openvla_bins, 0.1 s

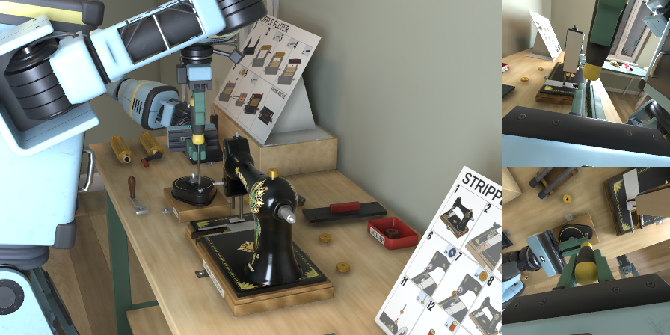R -113 -110 1614, 0 94 35, 18 35 -92, 29. L -116 -30 1648, 21 40 -89, -98 7 -20, 6. Base. Camera 696, 0 -94 -35

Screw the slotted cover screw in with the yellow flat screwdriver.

128 128 128 128 168 143 0 128 128 128 128 128 128 16 128 128 128
